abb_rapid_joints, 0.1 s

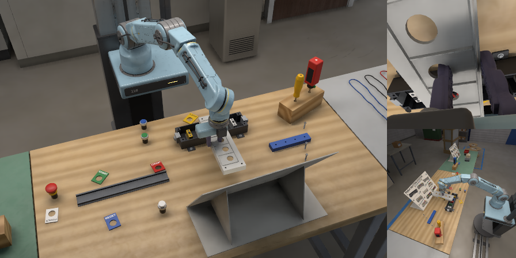R joints -13 57 -2 53 -22 83 -11, 724 141 92, 0 0 -100, -3 -100 0, 28. Torso joints 507. Base. Camera 1671 -258 1170, -67 22 -70, 33 94 -2
MoveAbsJ [-12.9,57.0,-2.1,52.8,-22.2,83.4,-11.2], vmax, fine, tool0;
g_MoveTo 27.9;
Set_torso [507.2];
Set_base [0.0,0.0,0.0];

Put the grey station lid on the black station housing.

MoveAbsJ [-11.5,55.2,2.9,56.6,-25.7,80.9,-30.4], vmax, fine, tool0;
g_MoveTo 0.8;
